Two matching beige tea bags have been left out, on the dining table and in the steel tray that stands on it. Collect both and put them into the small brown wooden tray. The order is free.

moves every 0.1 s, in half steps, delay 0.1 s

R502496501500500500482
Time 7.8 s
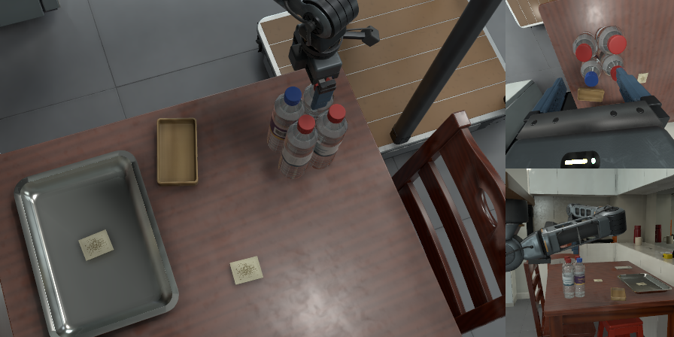C569 R547800411500600500534500406094e492755479

R491492498495496503500
R473484491485490509500
R456476485474482513500
R444472478468476518500
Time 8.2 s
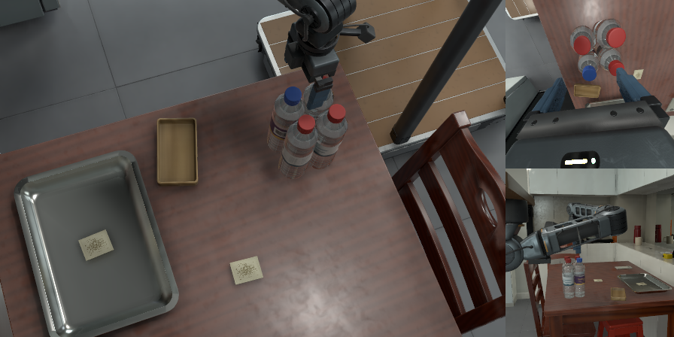C569 R543798409497600493539495408092e491755481

R437472470463474524500
R432472463462470528500e480500553
R432472460461468533500
R434472457461468535500
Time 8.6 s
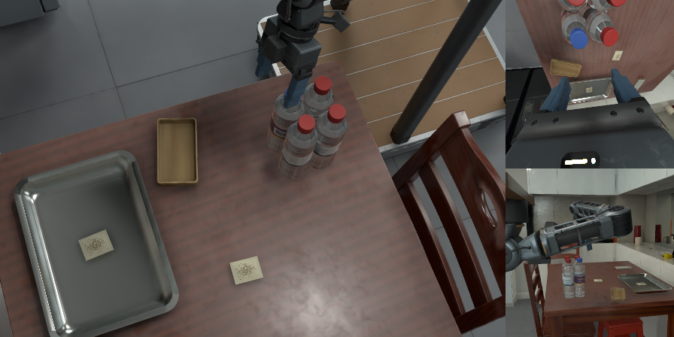C569 R529793402484592465559481422076e486755490

R443474456463470537500
R445476456465472541500e485514541
R450476457466472542500e488516534
R455476456468472543500e488522531
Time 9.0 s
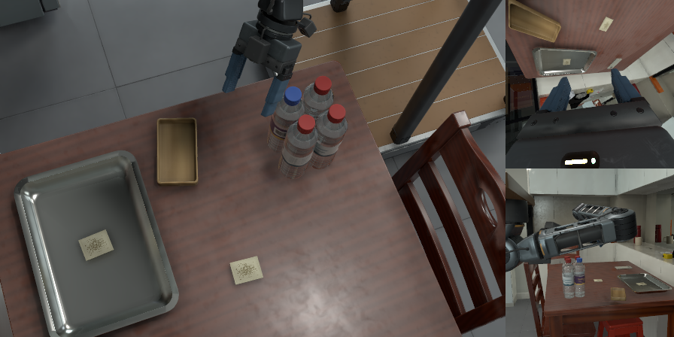C569 R517788392472573438580482442076e483758499

R460478457469472545500e490528525
R464480458471474546500e491530521
R469482459471474546500e491534521
R476482460472474547500
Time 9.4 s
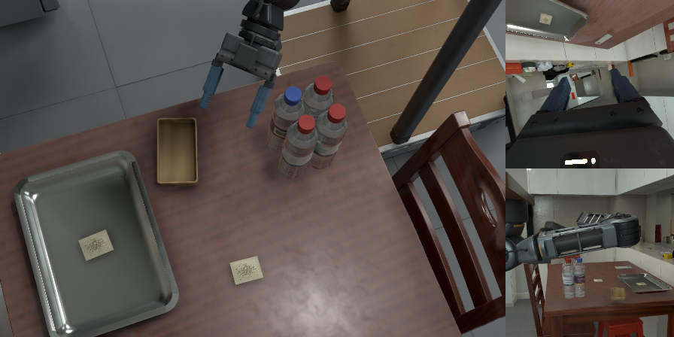C569 R508784383467547418592499462076e480762505

R482484462473476550500
R486488466475476550500
R489490468475478550500e496550505
R494492469477478551500
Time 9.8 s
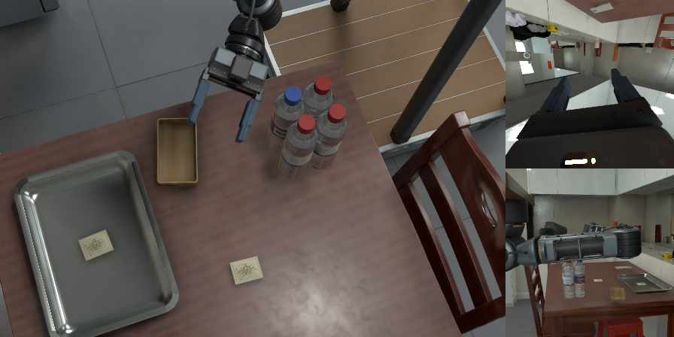C569 R504782374471519406593527477076e479772507

R498494470479478552500
R501496473479480552500
R507496475479480555500e504568495
R512498476482482555500e506562492
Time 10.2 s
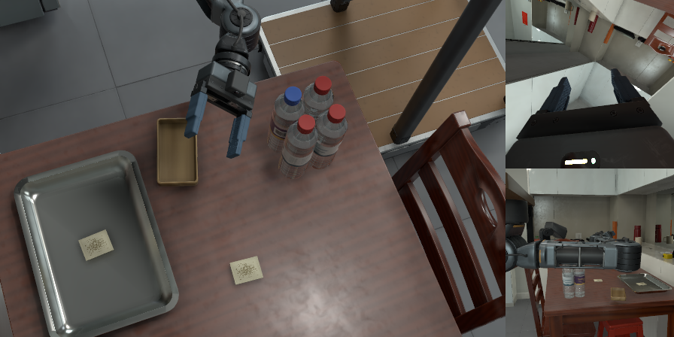C569 R503781368483494402580557483076e479783508

R515500478483482556500e508562493
R516500480485484554500e510564490
R517500483486486556500e512558489
R521502484488486557500e514558486
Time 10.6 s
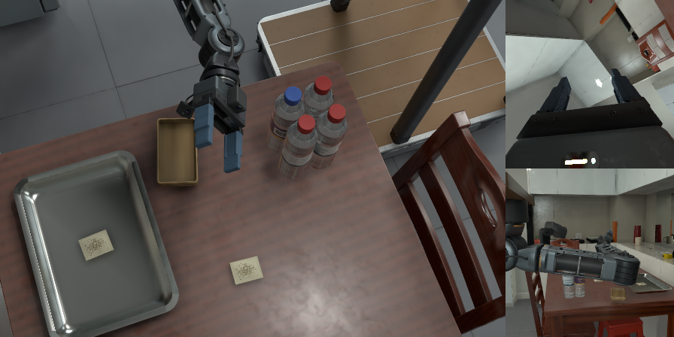C569 R506781363501479402553583483076e480796506

R524502483492486558500e515554484
R525504484494488559500e518552481
R524502486495490557500
R524506486496490559500
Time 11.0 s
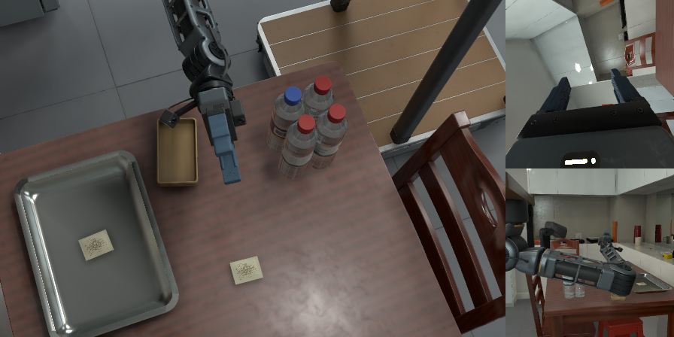C569 R511783359520478405515597480076e483806502

R523506488499490558500
R522506489499490558500
R520504488499488558500
R517508488500488557500
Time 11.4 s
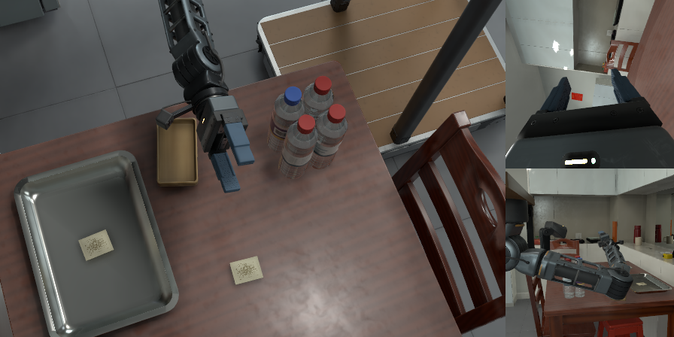C569 R515785356534488407475594478076e486811498

R516508490502488558500
R513508490502488558500
R510508490502486558500
R508510491502486558500
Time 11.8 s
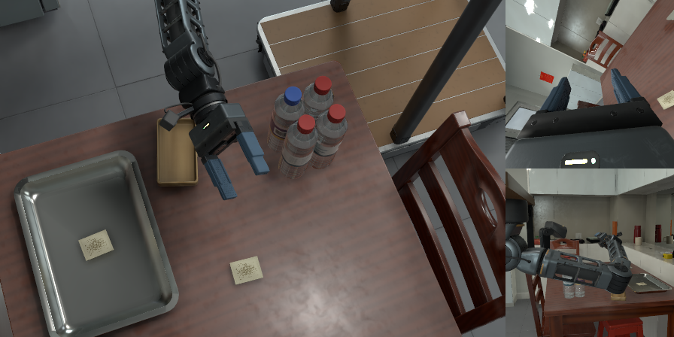C569 R518787353544505410440576475076e487808492

R505510491505486558500
R505510491505486558500
R502508491505486558500
R500508490506488556500
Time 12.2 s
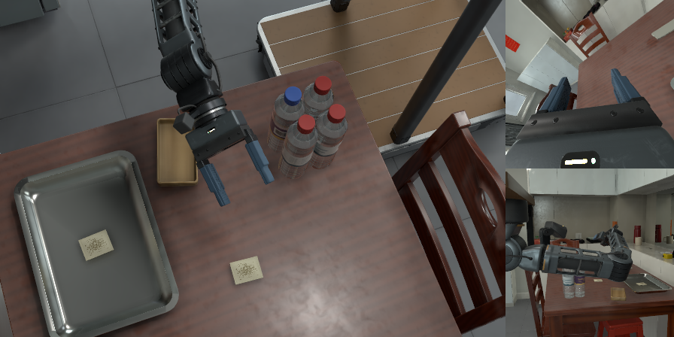C569 R519790351547527416416545468076e486798487

R496506492506488553500
R498506493505488551500
R498504493506490543500
R497502495505492535500
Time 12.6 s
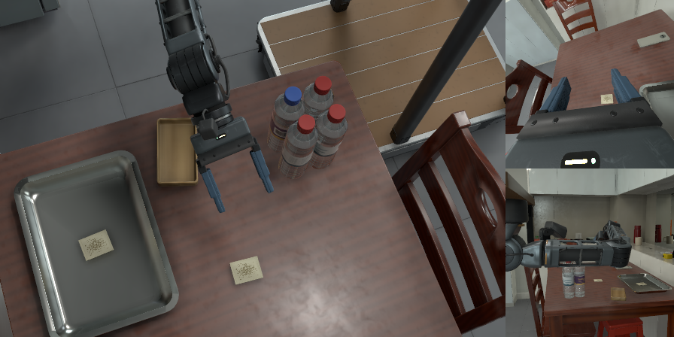C569 R518793349539547421409512461076e487786482

R500500497502494522500
R502496501
hold
hold
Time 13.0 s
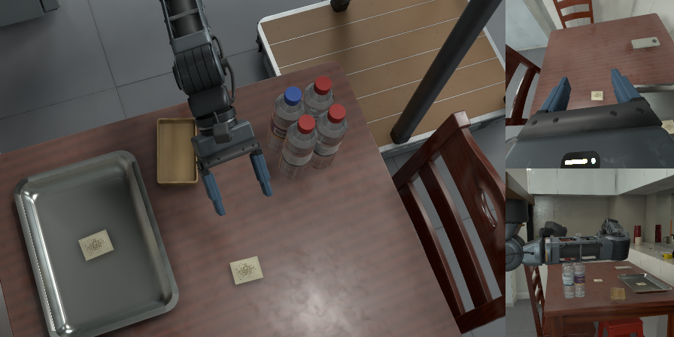C569 R518793348535553423409500458076e488780480

R502496501
hold
R504512498502500501500
R506536492506500502500
R508562486512500504500
R512580482513502506500
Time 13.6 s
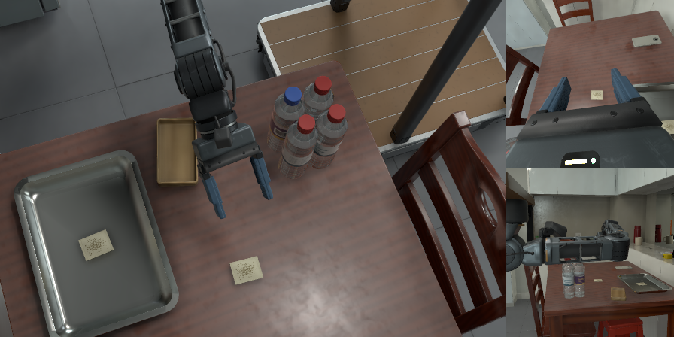C569 R519797347535555424409500458076e488781479

R515596478515502507500
R513602477517500508500
R513604477517500508500
R515604478517500508500
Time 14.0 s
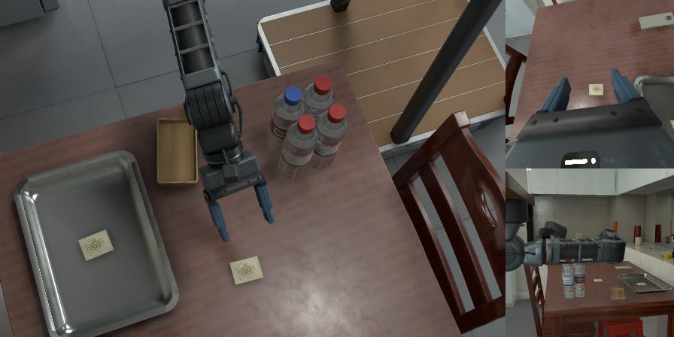C569 R521817342532564430409500459076e493785471

R513604477517500508500
R513602477517500508500
R513596480517500508500
R512580482512502507500
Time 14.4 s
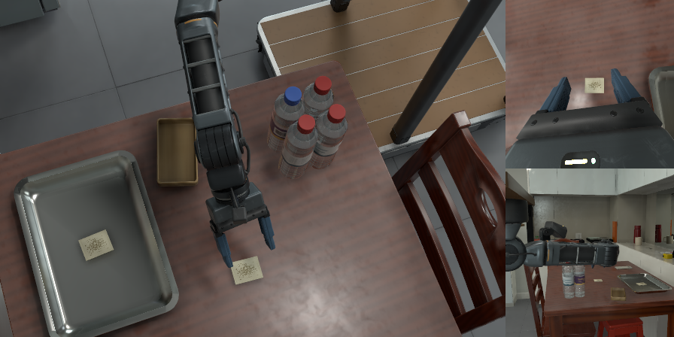C569 R524840337528574439409500458076e501792461

R510568485511502506500
R508552491509500505500
R504530495
R501510498502500501500
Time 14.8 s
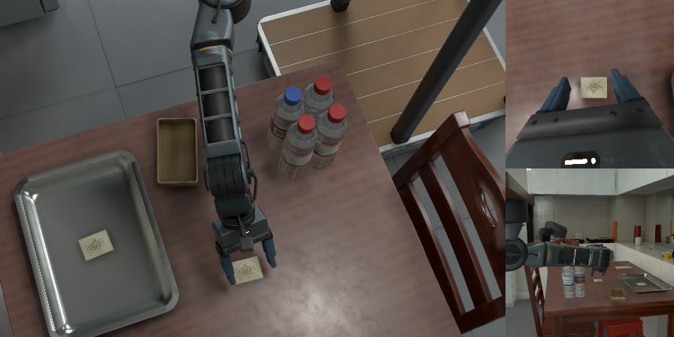C569 R526856333525580446409500459076e509797454

hold
hold
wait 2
R500494503
R502492504
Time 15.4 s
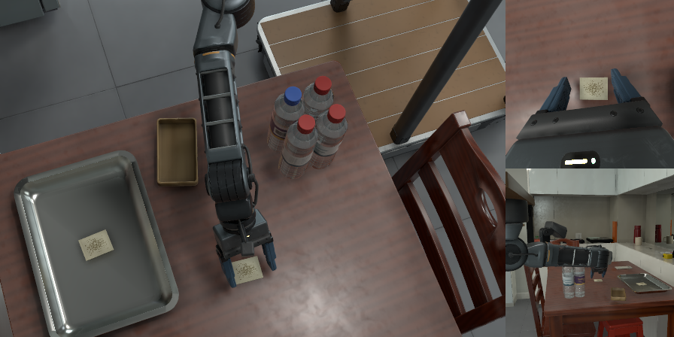C569 R526858333525581446409500459076e510797453

R502490504
hold
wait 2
R500498503
R500502503
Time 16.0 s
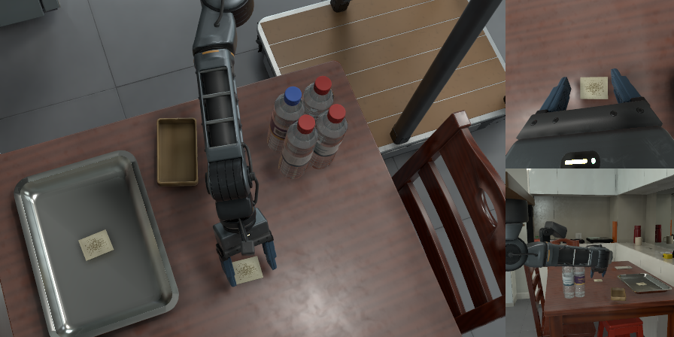C569 R526857333525581446409500459076e509797453

R499506502
R499506502
R500506503
R499508504
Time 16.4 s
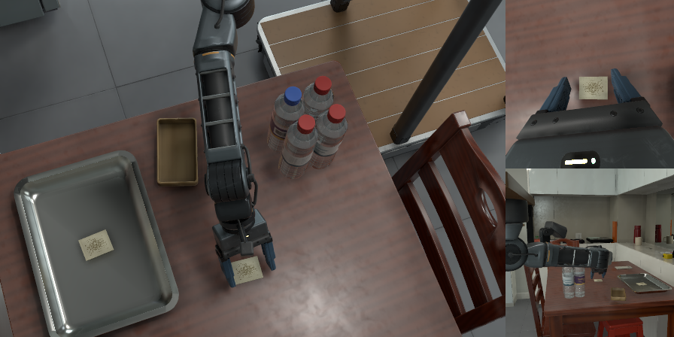C569 R526859333525581446409500459076e510798453

R499508504
R499508502
R500506503
R500508503
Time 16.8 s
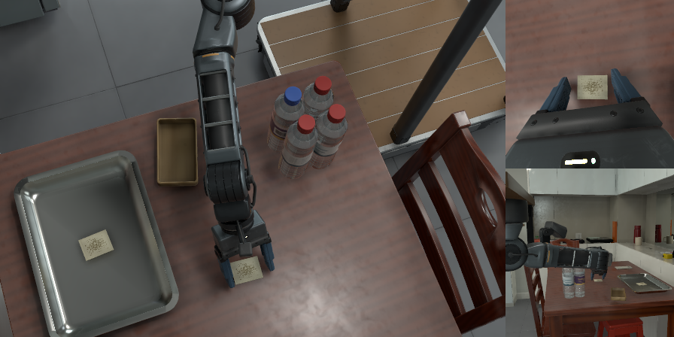C569 R525861333525581446409500459076e510799453

R500508503
R502506501
R502496501
hold
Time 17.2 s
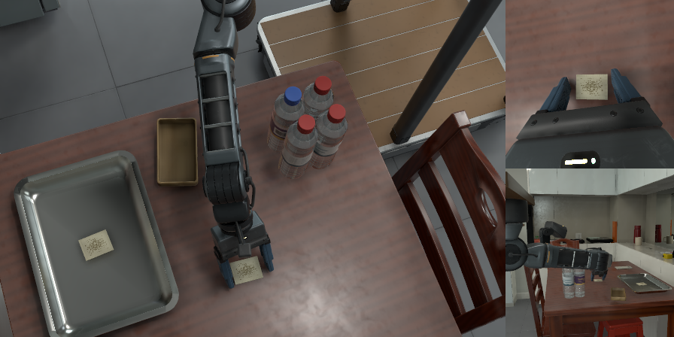C569 R525863333525581446409500459076e510800453

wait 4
R502496501500500500460
R502496501500500503460
R502496501500500503460
hold
hold
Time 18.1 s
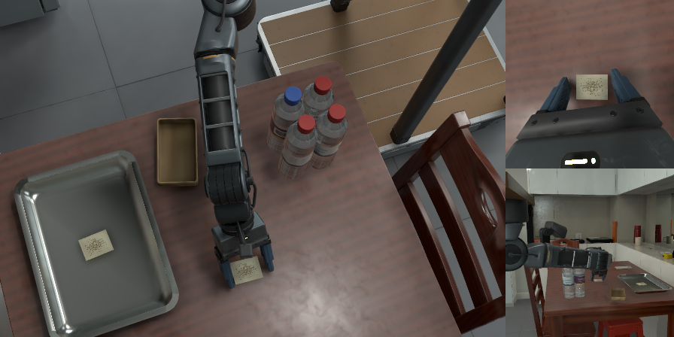C569 R525863333524581447409500459076e510800453

R499496502498500499460
R499496502498500499460
R502496501500500500460
R502496501499502502490
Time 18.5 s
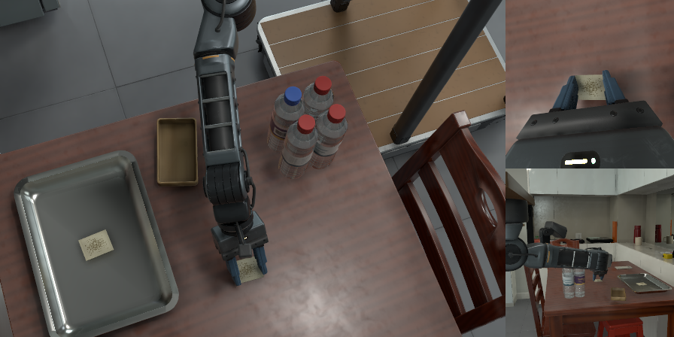C569 R525863333525581447409500458042e510800453

R500496500499502502490
R499496502500500500490
R500496500500500500492
hold
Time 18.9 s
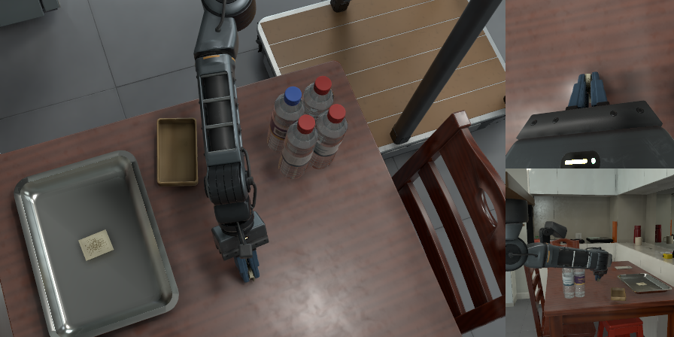C569 R525863333524581447409500459015e510800453

R502496501499500502497
hold
hold
hold
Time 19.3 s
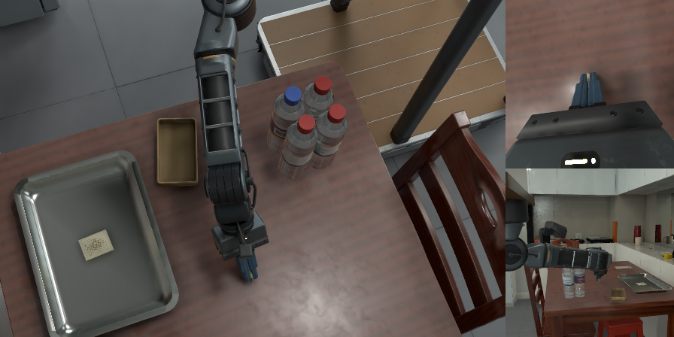C569 R525863333524581446409500459005e510800453

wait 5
R499476507
R496452512500502500500
R488430521500506500500
R485426532500506500500
